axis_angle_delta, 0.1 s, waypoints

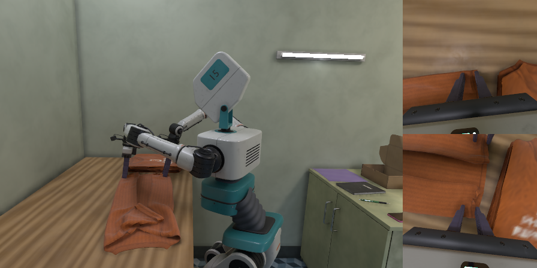R 449 -38 19, 18 15 -97, 66 -75 0, 32. L 617 101 18, 11 9 -99, 66 -75 1, 30. Base. Camera -416 1039 518, 50 -85 -19, -86 -51 3

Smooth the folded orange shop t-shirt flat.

right position: 0.0 0.0 -0.3; rotation: 0.60 0.68 0.43 0.5; gripper: 3.2
left position: 0.1 0.0 -0.3; rotation: 1.00 0.09 -0.04 0.5; gripper: 3.0
base: 0.0 0.0 0.0
